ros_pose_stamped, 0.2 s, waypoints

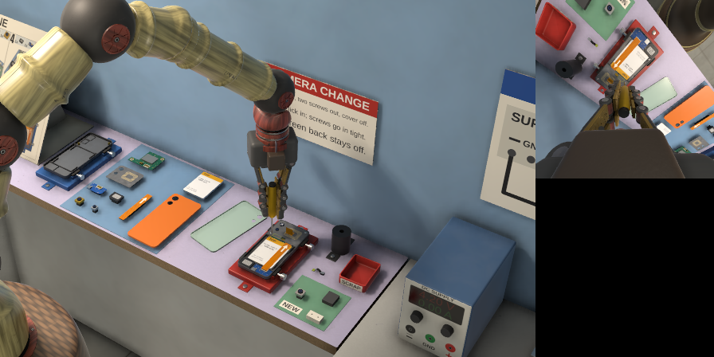R 641 -136 106, 0 0 -100, -77 64 0, 15. Camera -438 -1000 1280, 61 49 -62, 63 -78 0
pose: {position: {x: 0.6413, y: -0.1365, z: 0.1060}, orientation: {x: 0.424, y: -0.906, z: -0.001, w: 0.001}}
gripper: {position: 0.0149}

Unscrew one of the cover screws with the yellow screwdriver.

pose: {position: {x: 0.6412, y: -0.1363, z: 0.1034}, orientation: {x: 0.630, y: -0.777, z: -0.001, w: 0.002}}
gripper: {position: 0.0000}
